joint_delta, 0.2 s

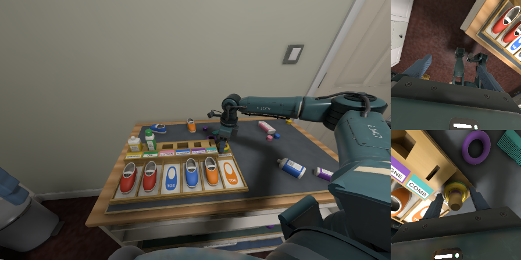R joints 97 64 -106 99 -88 79 -7, 461 -349 49, 1 1 -100, 65 -76 0, 63. L joints 119 61 -88 123 118 -105 66, 329 237 252, 0 0 -100, 0 -100 0, 110. Torso joints 328. Base. Camera 109 -37 462, 73 -35 -59, -43 -90 0

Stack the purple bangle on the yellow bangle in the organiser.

R514503509503509521500500 L500501500501500500500500 B500500500
